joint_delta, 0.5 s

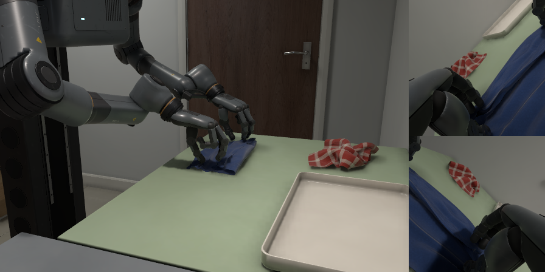R joints 29 33 -90 110 -25 -78 92, 404 30 32, 27 -2 -96, 95 19 26, 28, tips 17 25 123, 26 70 125, 6 69 124, -13 41 67. L joints -31 43 -22 123 -6 -28 33, 411 256 31, 26 -1 -97, -93 26 -26, 29, tips 17 -23 123, 26 -69 125, 6 -69 125, -13 -40 67. Torso joints 725. Base. Camera 730 -837 333, -35 90 -26, 93 37 0

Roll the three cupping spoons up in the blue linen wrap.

R498508567601713443416501t500500500i500500500m500500500r500500499 L549650493603714300523499t500499500i500499500m500500500r500500500 B500500500
